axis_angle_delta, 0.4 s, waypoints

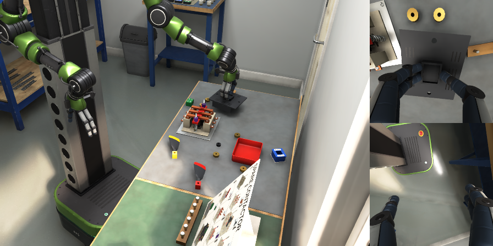R 176 -200 889, 4 -2 -100, 100 -5 4, 126, tips 0 -75 146, 12 74 147, -12 74 147. L 481 462 836, 0 -3 -100, -3 100 -3, 32, tips 0 24 145, 12 -25 146, -12 -25 146. Base. Camera 1186 -874 1732, -48 66 -58, 80 60 2

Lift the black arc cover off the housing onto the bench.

right position: 0.0 -0.1 0.0; rotation: 1.00 0.03 0.04 0.4; index: 0.0 0.0 0.0; middle: 0.0 0.0 0.0
left position: 0.0 0.3 -3.4; rotation: 0.40 -0.01 0.92 0.7; gripper: 1.8; thumb: 0.0 -0.4 -0.2; index: 0.0 0.5 -0.1; middle: 0.0 0.4 -0.1
base: 0.0 0.0 0.0
